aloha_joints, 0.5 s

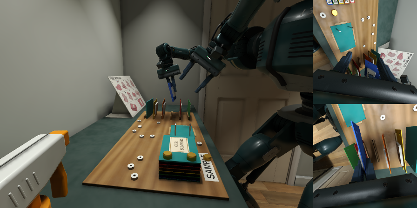R joints 95 74 -94 110 -74 96 -29, 362 -334 803, -23 14 -96, 88 -39 -27, 8. L joints 109 6 -99 119 64 -66 -6, 360 -122 853, 47 -40 -79, 61 -50 61, 67. Torso joints 218. Base. Camera 578 390 887, -17 -96 -21, -98 17 0
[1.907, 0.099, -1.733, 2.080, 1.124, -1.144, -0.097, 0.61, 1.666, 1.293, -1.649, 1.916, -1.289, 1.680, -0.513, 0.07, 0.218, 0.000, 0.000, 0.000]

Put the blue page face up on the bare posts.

[1.905, 0.099, -1.736, 2.080, 1.121, -1.144, -0.096, 0.61, 1.642, 1.074, -1.651, 1.744, -0.930, 1.713, -0.297, 0.00, 0.219, 0.000, 0.000, 0.000]
